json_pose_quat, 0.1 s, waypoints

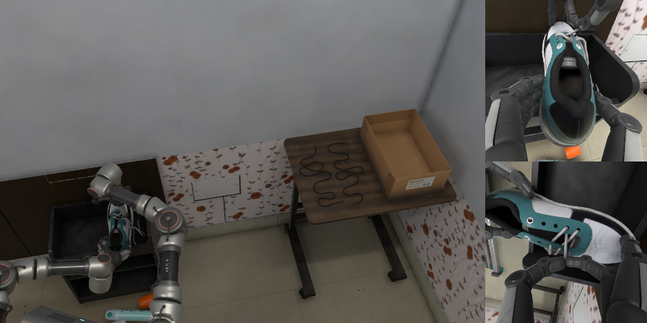R 700 -245 530, -8 0 -100, 99 11 -8, 0, tips 0 -9 129, 23 87 141, 0 6 132, -23 95 136. L 602 -185 470, 84 -35 -43, -39 -92 -1, 74, tips 0 48 145, 23 -40 147, 0 -43 147, -23 -48 147. Base. Camera -541 -318 2212, 60 -22 -77, -36 -93 -2
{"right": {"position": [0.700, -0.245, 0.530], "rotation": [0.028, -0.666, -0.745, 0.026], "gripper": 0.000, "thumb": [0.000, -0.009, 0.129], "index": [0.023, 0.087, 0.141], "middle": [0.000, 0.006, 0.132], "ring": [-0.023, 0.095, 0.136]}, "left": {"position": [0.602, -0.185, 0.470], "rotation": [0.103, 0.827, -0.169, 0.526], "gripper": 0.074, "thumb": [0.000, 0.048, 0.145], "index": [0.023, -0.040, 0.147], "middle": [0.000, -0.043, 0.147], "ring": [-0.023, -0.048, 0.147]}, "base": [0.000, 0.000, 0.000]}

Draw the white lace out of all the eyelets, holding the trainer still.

{"right": {"position": [0.705, -0.253, 0.527], "rotation": [0.030, -0.668, -0.743, 0.031], "thumb": [0.000, -0.006, 0.127], "index": [0.023, 0.084, 0.142], "middle": [0.000, -0.001, 0.128], "ring": [-0.023, 0.088, 0.140]}, "left": {"position": [0.603, -0.184, 0.469], "rotation": [0.100, 0.828, -0.165, 0.526], "gripper": 0.059, "thumb": [0.000, 0.023, 0.142], "index": [0.023, -0.028, 0.145], "middle": [0.000, -0.029, 0.145], "ring": [-0.023, -0.034, 0.146]}, "base": [0.000, -0.001, 0.000]}
